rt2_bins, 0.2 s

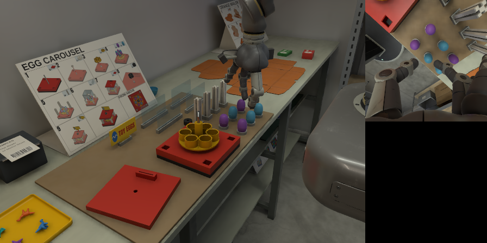R 448 -306 914, 3 -2 -100, 72 -69 3, 36, tips 0 -31 176, 30 125 157, 0 29 178, -30 123 159. Base. Camera 87 510 1314, 53 -70 -48, -81 -59 -4

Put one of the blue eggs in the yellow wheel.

0 125 116 114 128 128 128 194 128 128 128 128 128 128 128 128 128 128 128 128 128 128 128
